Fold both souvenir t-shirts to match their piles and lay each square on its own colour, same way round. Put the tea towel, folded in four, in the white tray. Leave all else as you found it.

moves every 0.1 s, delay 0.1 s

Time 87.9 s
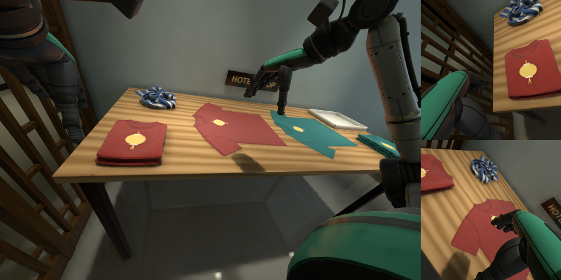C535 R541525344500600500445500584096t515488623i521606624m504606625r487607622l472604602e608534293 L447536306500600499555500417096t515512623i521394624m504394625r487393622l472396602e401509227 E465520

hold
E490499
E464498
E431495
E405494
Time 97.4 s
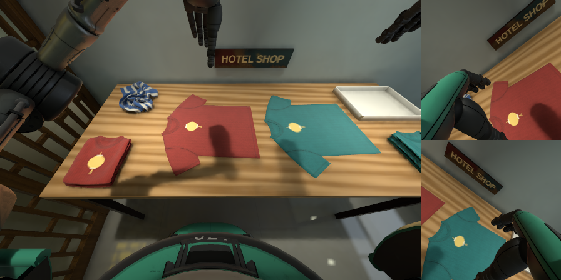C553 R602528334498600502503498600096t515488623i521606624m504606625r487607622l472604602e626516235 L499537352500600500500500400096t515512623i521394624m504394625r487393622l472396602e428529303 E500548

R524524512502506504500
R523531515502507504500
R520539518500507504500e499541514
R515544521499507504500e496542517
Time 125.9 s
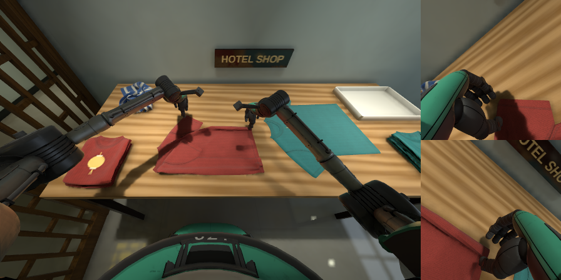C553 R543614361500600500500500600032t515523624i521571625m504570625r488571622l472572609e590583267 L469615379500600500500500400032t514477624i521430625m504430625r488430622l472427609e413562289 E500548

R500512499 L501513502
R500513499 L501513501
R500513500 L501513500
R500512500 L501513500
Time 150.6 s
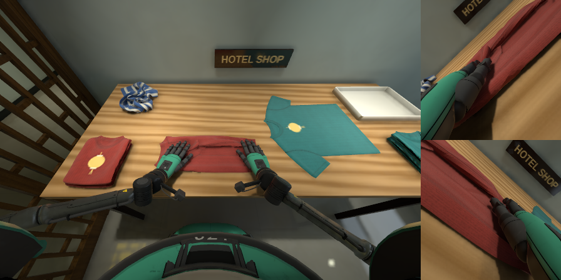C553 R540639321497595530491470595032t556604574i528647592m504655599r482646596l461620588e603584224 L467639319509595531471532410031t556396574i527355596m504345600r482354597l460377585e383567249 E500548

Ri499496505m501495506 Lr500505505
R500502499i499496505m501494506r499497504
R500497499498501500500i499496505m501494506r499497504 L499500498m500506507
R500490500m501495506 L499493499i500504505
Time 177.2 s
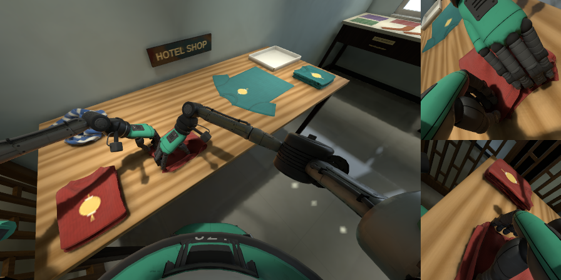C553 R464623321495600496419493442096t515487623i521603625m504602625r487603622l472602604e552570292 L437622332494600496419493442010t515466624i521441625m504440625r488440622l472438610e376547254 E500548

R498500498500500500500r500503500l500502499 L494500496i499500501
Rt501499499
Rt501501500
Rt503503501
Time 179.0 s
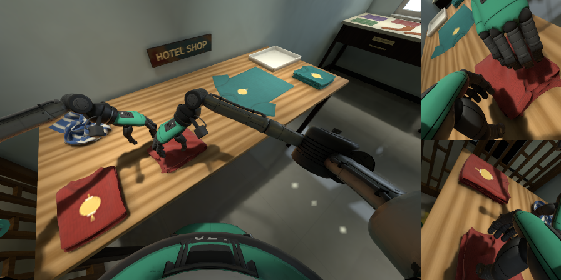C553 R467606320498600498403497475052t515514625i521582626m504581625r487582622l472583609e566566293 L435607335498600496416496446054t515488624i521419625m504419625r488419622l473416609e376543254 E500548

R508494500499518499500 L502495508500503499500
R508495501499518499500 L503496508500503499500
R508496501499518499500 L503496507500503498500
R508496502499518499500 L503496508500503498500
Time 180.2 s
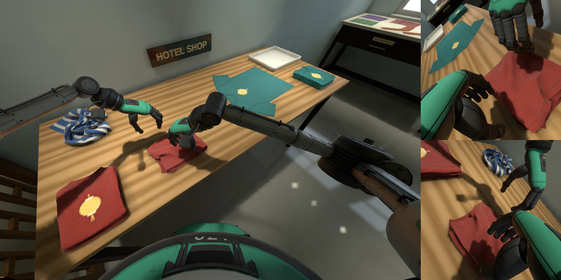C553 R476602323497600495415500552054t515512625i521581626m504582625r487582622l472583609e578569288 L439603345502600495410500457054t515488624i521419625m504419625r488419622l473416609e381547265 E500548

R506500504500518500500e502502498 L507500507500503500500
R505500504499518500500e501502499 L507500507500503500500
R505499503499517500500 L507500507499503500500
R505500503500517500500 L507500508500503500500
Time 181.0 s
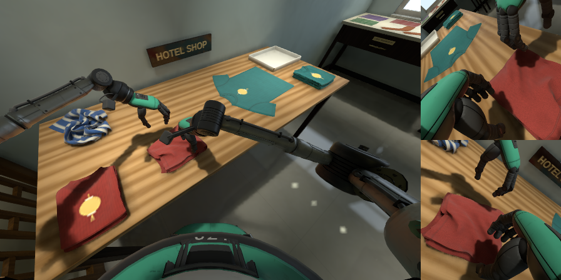C553 R481602326493600497453500588054t515512625i521581626m504582625r487582622l472583609e577572286 L445603351503600493406500465054t515488624i521419625m504419625r488419622l473416609e388550273 E500548

R505500504500518500500 L509500508499503500500
R505501504500517500500 L509500509
R505501504500517500500 L510500509500502500500
R505501504500518500500 L510500508500503500500
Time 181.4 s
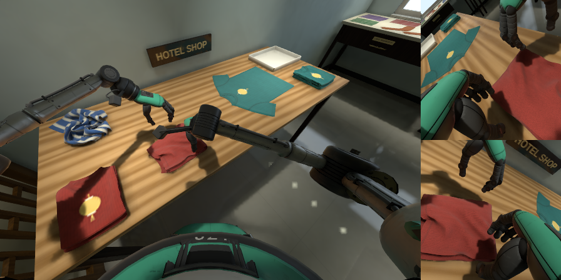C553 R483602328492600499477500597054t515512625i521581626m504582625r487582622l472583609e574575285 L449603355503600492405500468054t515488624i521419625m504419625r488419622l473416609e392551278 E500548

R505501504500518500500e489502502 L511500508500503500500
R504502504500518500500e489501502 L511500509500503500500
R505502505500518500500 L511501509500503500500
R504502505500518500500 L511501509500502500500
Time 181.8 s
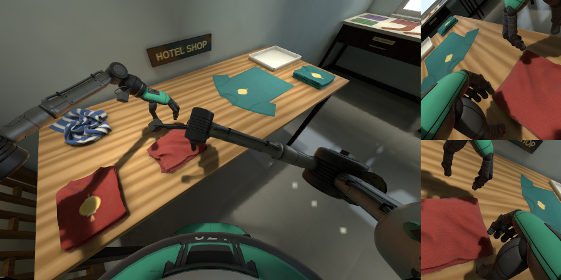C553 R485603330491600501504500600054t515512625i521581626m504582625r487582622l472583609e569576285 L454604359502600492404500473054t515488624i521419625m504419625r488419622l473416609e398552283 E500548

R504503505500518500500 L512501508500502500500
R504502504500516500500 L511501508500502500500
R503502503500513499500 L509501506500502500500
R502501502500509499500 L506500504
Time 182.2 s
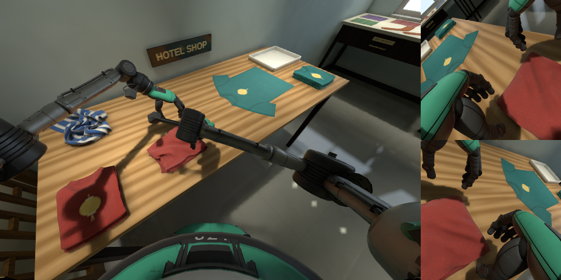C553 R487604332491600503529500596054t515512625i521581626m504582625r487582622l472583609e564578285 L459605362502600491403500476054t515488624i521419625m504419625r488419622l473416609e403552287 E500548

R501500501500504500500 L503500502500501500500
hold
hold
R501501502t500501500i500498500m500498500r500498500l500499500 L503500499500499501500t500498500i500502501m500502500r500502500l500502500
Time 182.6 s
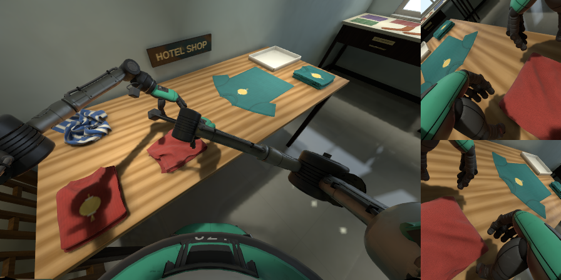C553 R487604332492600503534500594054t515512625i521581626m504582625r487582622l472583609e563578285 L460605363502600491403500477054t515488624i521419625m504419625r488419622l473416609e404552288 E500548

R502502504499500500500t500505500i500495500m500495500r500495500l500495500 L506501499t500494500i500505501m500505500r500505500l500506500
R504503507498500500500i500495500r500495500 L510503499500498501500i500505500m500505500
R505504509498500501500t500504500i500495500m500495500r500495500l500495500 L513505498500497502500t500495500i500505500m500505500r500505500l500505500
R505505510498500501500t500504500m500496500 L514506498500497502500t500498500m500501500
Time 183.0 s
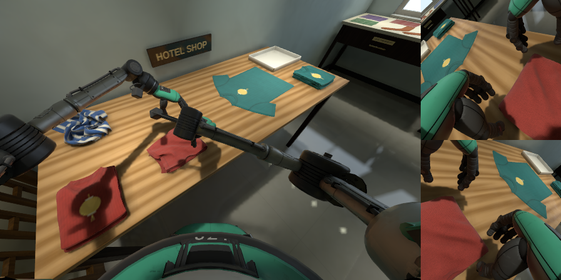C553 R489605335492600501534502594046t515516625i521577626m504577625r487577622l472579609e564578285 L463606363501600491403498475044t515483624i521424626m504423625r488423622l473422609e405553288 E500548

R505506509498500501500t500506499i500496500m500498500 L514505499500497502500t501490498i499506499m500503499
R504507508t500501500i500499500m500499500 L513507499499497502500t500499500i500502500m500501500
R504509507499500500500t500505499i500497499m500498499 L511509498i500499500m500501500e504500503
R503512505499500500500t499499500i500501500m500499500 L507512498500499501500
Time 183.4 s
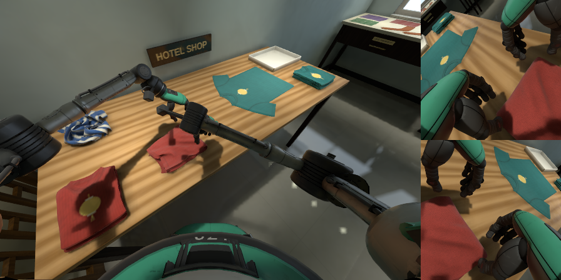C553 R490608338491600499534504594038t516520624i521573625m504574625r487575622l472577609e565578285 L468609362498599490405495471036t515478624i521428625m504426625r488425622l473423609e407554289 E500548

R502513503e503501499 L504512499
R500514501e502501499 L502514500
R500514500 L500514500
R500515499 L499514500
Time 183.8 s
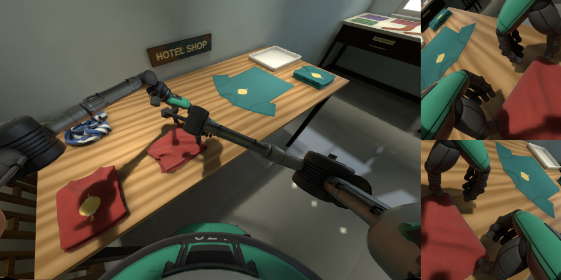C553 R491614339491600498534505594039t515520624i521574625m504573625r487575622l472577609e565579284 L470614362497599490405495470040t515480624i521426625m504426625r488425622l473423609e408555289 E500548

R500514500 L500514500
R500514500 L501515500
R500514499 L500514500
R500511499 L500511500
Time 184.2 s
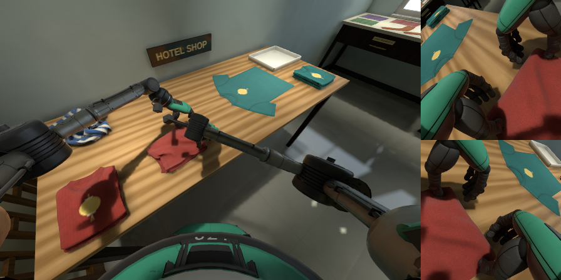C553 R491620339491600498534505594039t515520624i521574625m504573625r487575622l472577609e565581282 L470620362498599490405495470040t515480624i521426625m504426625r488425622l473423609e410558289 E500548

R500508500 L500508500
L500504500
hold
L500501500
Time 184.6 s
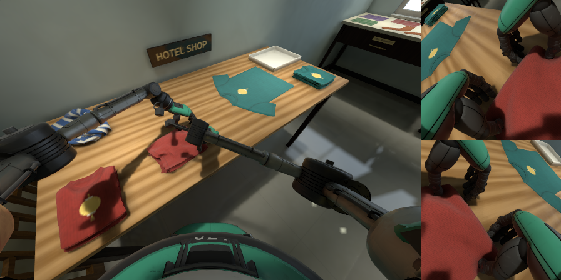C553 R491623339491600498534505594039t515520624i521574625m504573625r487575622l472577609e565581282 L470623362497599490405495470040t515481624i521426625m504426625r488425622l473423609e410559289 E500548

R500500500
hold
R500501500 Lt500499500
R500502500 L500501499
R500503500 L500502499
R500503500
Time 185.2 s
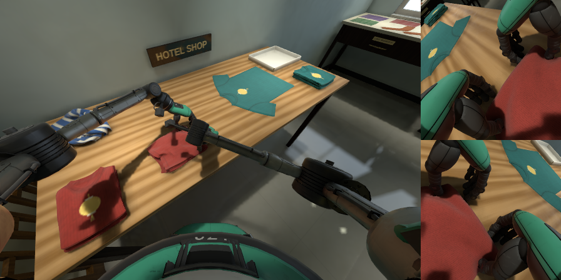C553 R491624339490600498534505594039t515520624i521574625m504573625r487575622l472577609e565581282 L470624362497599490405495470040t515480624i521426625m504426625r488425622l473423609e410559289 E500548

R500503499 L500501500
R499503499t500502500i500498500m500498500r500497500l500497500 L500501500t500498500i500503500m500503500r500502500l500502500
Rt501509499i500495499r500493500l500493500 L499502500t500494499i500504499m500502499r500506500l500506500
R499502498t502520496i500489498m500495499 Lt500498500i500502500m500502500r500503500l500502500
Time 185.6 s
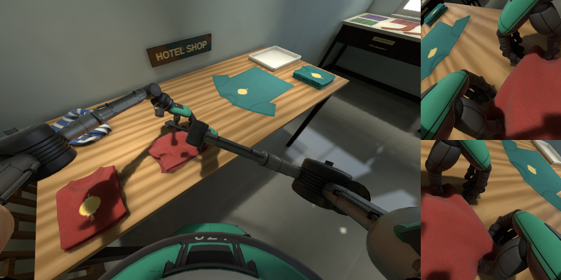C553 R491624339490600498534505594035t515522624i521572625m504572625r487572622l472574609e565582282 L469624362497599490405494470036t515479624i521428625m504428625r488428622l473426609e410559289 E500548

Rt503528492i500485496m500492498l500495500 L498501500t500497500i500502500r500505500l500505500
R500502498t502524492i500487497m500492498r500497500l500496500 Lt500489498i500505499m500503500
R500502498i499490498m500493499r500495500l500495500 L498501499t500497500i500504500m500504500l500503500
Rt501509497m500495499r500494500l500495500 L498501499t500494499i500503500m500502500r500503500l500503500
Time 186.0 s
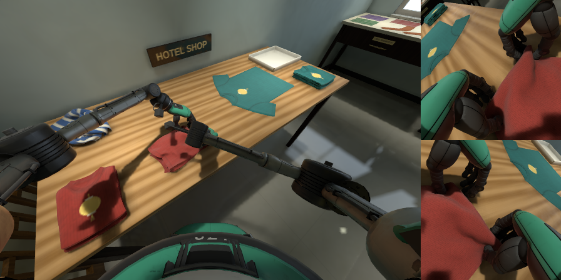C553 R490625339490600498534505594004t517544619i521561623m504564623r487566622l472567609e565582281 L469624361497599490405494470026t516472623i521432625m504430625r488432622l473430609e410559289 E500548

R499502498i499491498m500495500l500496500 L498501499t501486497i500508499m500504499r500503500l500503500
R499502497t501510496i500490497m500495499r500496500l500496500 L497501499t502475492i499514496m500507498r500503500l500504500
R499502497t501511496i500489497r500497500 Lt502477492i499513496m500508498r500503500l500503500
Ri500488497m500495499r500497500l501497500 L498502500t502483493i499511496m500507498r500504500l500504500
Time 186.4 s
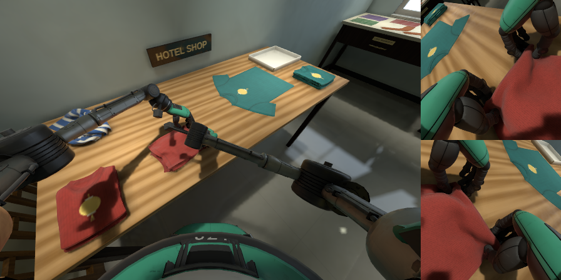C553 R490625338491600499534505594002t517544620i521561624m504561623r487560622l472562609e565582281 L468624361497599490405495470007t516459620i521438624m504436624r488436622l472434609e409559288 E500548

R499502497t501513495i500487496 L498502500t502486494i500511497m500505499r500504500l500504500
R499503497499500500500m500494499r500498500l500498500 L497502499i500512497
Rt501514494i499486495r500498500l500498500 Lt502485494m500505499r500502500l500502500
R499503498t501515494m500494498r500498500 Lt502484494i499513496m500506499r500503500l500502500
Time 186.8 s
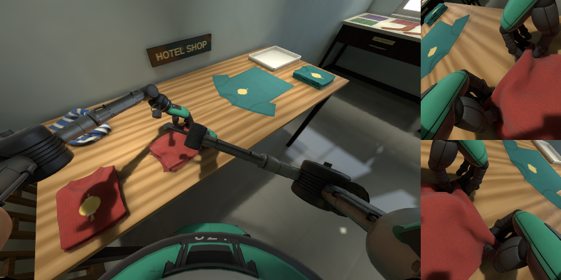C553 R490625337490600498534505594002t517544620i521561625m504560624r487558622l472559609e565582281 L467625361498600490405495470005t516458620i521439625m504438624r488440622l472438609e409559288 E500548

Ri499485495m501494498 L499502500i499514496l500502500
R500502498r500499500l500499500 L499503500t502484493i499515495m500506498r500503499l500502500
Rt501515493m501493498r500499500 Lt502483493i499516495m501507498l500502500
R500503499l500499500 Lr500502500l500502500
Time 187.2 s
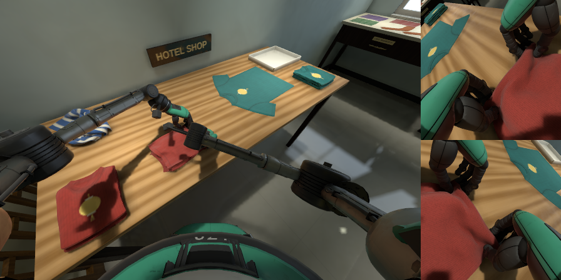C553 R490625337490600498534505594002t517544621i521561625m505560624r487556622l472558609e565582281 L467625361498600491405495470004t516458621i520439625m504440625r488443621l472442609e409559288 E500548

Rt501516493r500499500l500499500
Ri499484495 Lt502481492i500516494m500507497r500502500l500502500
Li500517494
Ri499483494m500492497r500499500l500499500
Rt501517492 Lm500508497r500501500
Ri498483494
Lr500501500
R500502499 Lt502480491l500501500
Rr500499500 Li499518494r500501500
Rm500492497l500499500
Lm501508497
Rt501518492 Lr500501500
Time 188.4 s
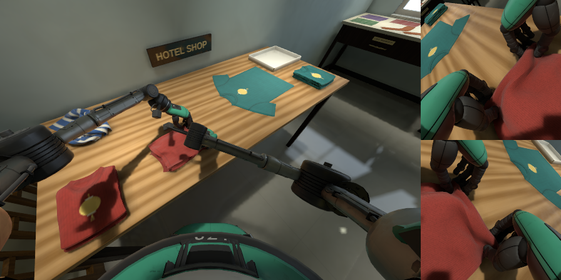C553 R490625337490600498534505594002t517543621i521561626m504559625r487554622l472555609e565582281 L467624361498600491405495470004t517458622i522439626m504440625r488446622l472444609e409559288 E500548

L499502499
R499496499i500482494 L498497499m500509497
R499489499500500499500 L497490499500499499500l501501500
R498479499501500499500m501492497 L497480499501499499500t502479490i499518493r500501500
R497472499502500498500t501519491i498482493m501491497r500499500l500499500 L496472499502500498500t502478490
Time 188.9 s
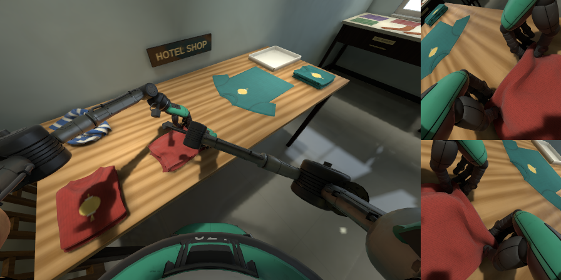C553 R490622337491600498534505594002t517543622i522560626m504559625r487554622l472555609e564581281 L467622360499600491405496469003t517459622i522440626m503442625r488447622l472445609e406558287 E500548

R496469499502499498500 L495469499502500498500i498518493
R495469500503499498500t501520491 L494469499502499497500
R494470500503499497500e492489511 L494470499503499497500r500501500l500501500
R494470501503499496500r500499500e491487512 L493470500503499497500i499519493m501508496
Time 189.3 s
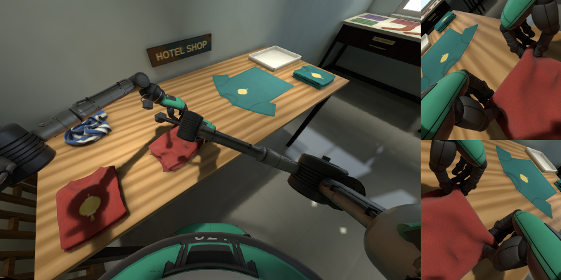C553 R488609337494600502533500594002t517543622i522560626m504558626r487553622l472554609e561578285 L465609360502600494405500469003t516458622i521440626m503442625r488447622l473445609e401554285 E500548

R494471501503498496500m500491496e491487511 L492470500503498497500
R494471501503497496500i498481493l500499500e491488511 L491470500503497496500
R494470502504497496500e491487511 L491470500504497496500t502478490
R494470503504496497500 L491471501504497496500
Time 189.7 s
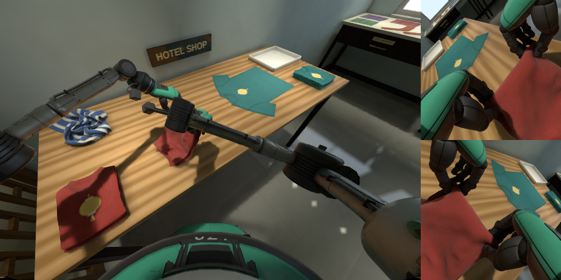C553 R485596337500600507530494595001t517543622i521561626m504558626r487552622l472554609e557572290 L462596360507600499406506466003t516458622i521440626m504442625r488448622l473446609e395551281 E500548

R494471505503495497500t502521491 L490470502503496497500
R495472507503494497500 L490471502502494497500e489488493
R496471510503493497500m501491496 L490471502503492497500
R496471512503491498500r500499500 L488472503503490498500
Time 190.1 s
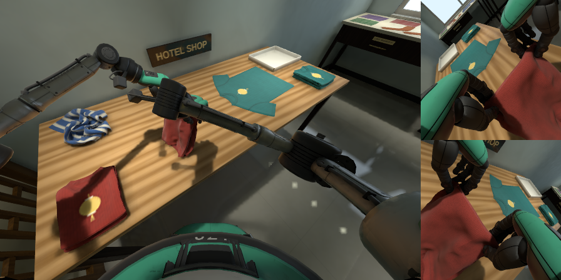C553 R483584340503599512522488597001t517543622i520561627m503558626r487552622l472553609e555566294 L458584362512599505410513459003t516458622i521439626m504442625r488448622l473446609e390546278 E500548

R495473513503489498500t501521490i500480492m501490496 L487473503503489498500
R495475515503488499500 L487474503503488498500
R496478516503487499500t501521490l501499500 L488478503502488499500
R496481517502487499500 L488481503501487499500t503478490
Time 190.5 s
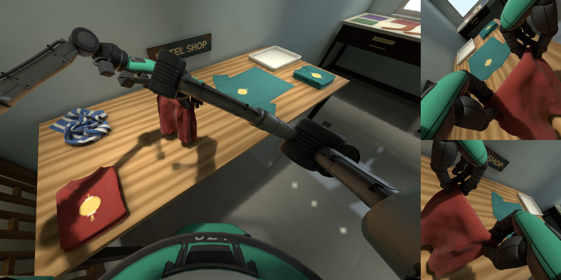C553 R481573347504599516506484598001t518543622i522561627m504558626r487551622l472553609e556560297 L452573363513598512418517446003t515458622i521439626m504441625r488448622l473446609e386543274 E500548

R496484518501487500500e507488505 L489484504501487499500
R496487518501487501500e508489504 L489486504501487500500
R496489518501486501500 L490488504500487500500
R495490518500486501500 L491489503500487500500
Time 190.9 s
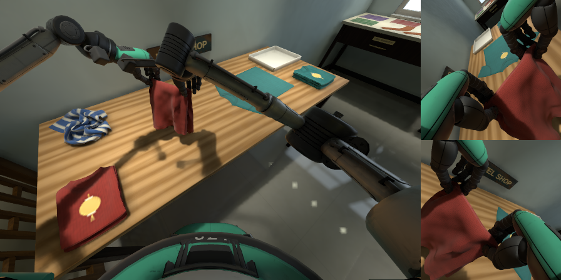C553 R479566354501598518487482598001t518543622i522561627m504558626r487551622l473552609e558556299 L448566365511598515430518431003t515458622i521440626m504441625r488448622l473446609e383540271 E500548

R495491519500487501500 L491491503500487500500
R495492519500487501500 L491492503500487500500
R494494518501487500500 L491494503500487500500
R494495517501487500500 L492495503500487500500
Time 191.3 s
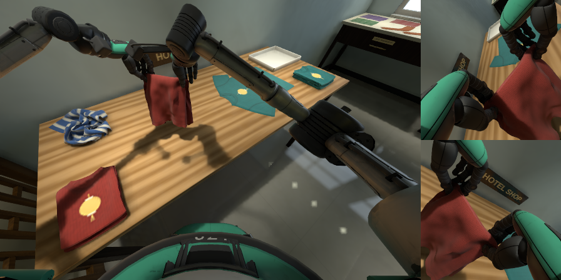C553 R476563362498598517468483593001t519543622i522561627m504558626r487551622l473552609e558553300 L444563367508598517445518419003t514458622i521440626m504441625r488448622l473446609e382538270 E500548

R495497514500489501500 L494497502500489501500
R497499511500492501500 L496498501500493501500
R499500506 L498499500500496500500
hold
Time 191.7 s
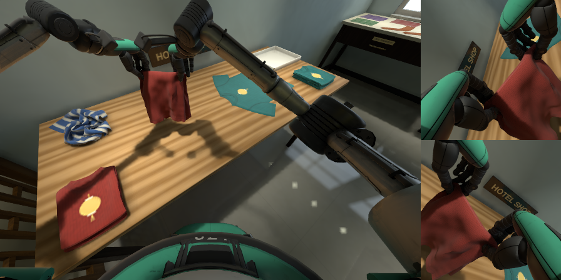C553 R474562367495598517455483588001t519543622i522561627m504557626r487551622l473552609e557552301 L441562368505598518456518412003t514458622i521440626m504441625r488448622l473446609e382538269 E500548

Ri498479492
hold
R500500500 L501500500
hold
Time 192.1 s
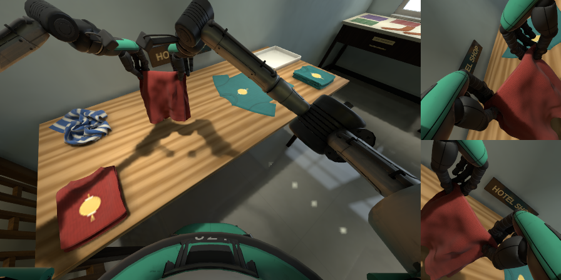C553 R474562368495598517455482588001t519543622i522561627m504557626r487551622l473552609e557552301 L441562367505598518457518412003t514458622i521440626m504441625r488448622l473446609e382538269 E500548

L500500500
hold
hold
hold
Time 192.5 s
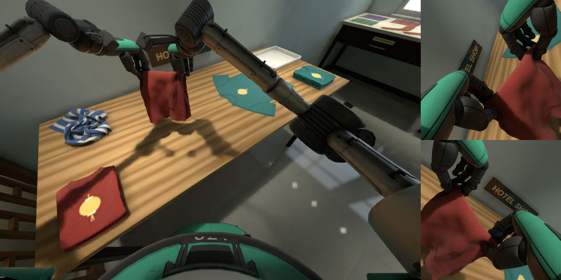C553 R474562368495598517455482588001t519543622i522561627m504557626r487551622l473552609e557552301 L441562368505598518457518412003t514458622i521440626m504441625r488448622l473446609e382538269 E500548

hold
hold
hold
hold
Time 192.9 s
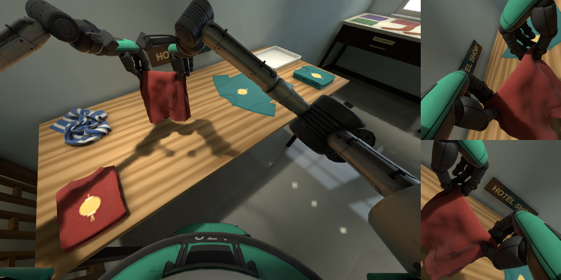C553 R474562368495598517455482588001t519543622i522561627m504557626r487551622l473552609e557552301 L441562368505598518457518412003t514458622i521440626m504441625r488448622l473446609e382538269 E500548

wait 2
B500501503
B499501513
B497501526
B496501540
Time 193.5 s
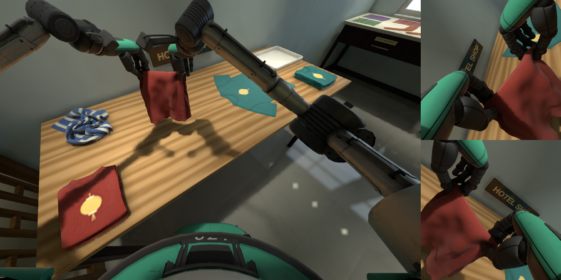C553 R474562368495598517455482588001t519543622i522561627m504557626r487551622l473552609e556552301 L441562367505598518457518412003t514458622i521440626m504441625r488448622l473446609e381538267 E500548

B496501551
B495501561
B494501569
B493501575
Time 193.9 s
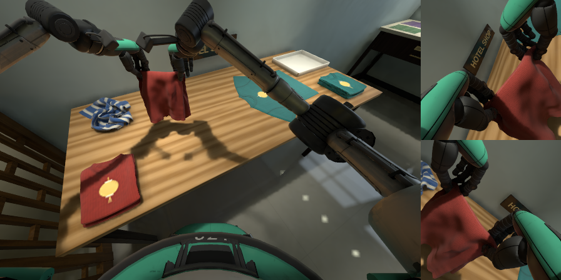C553 R474562368495598517455482588001t519543622i522561627m504557626r487551622l473552609e555552302 L441562368505598518457518412003t514458623i521440626m504441625r488448622l473446609e381538266 E500548

B493501577
B494502577
B494502574
B494501569
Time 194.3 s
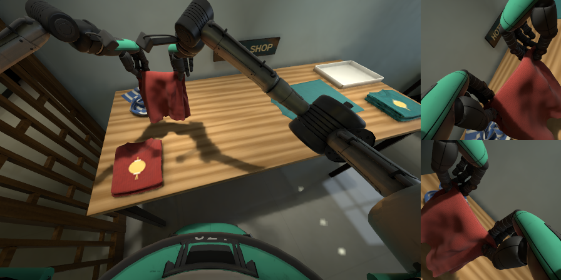C553 R474562368495598517455482588001t520543622i522561627m504557626r487551622l473552609e555552302 L441562368505598518457518412003t513458623i521440626m504441625r488448622l473446609e381538266 E500548

B495501561
Rr500499500 B496501551
B496501539
Lm501510496 B497501526
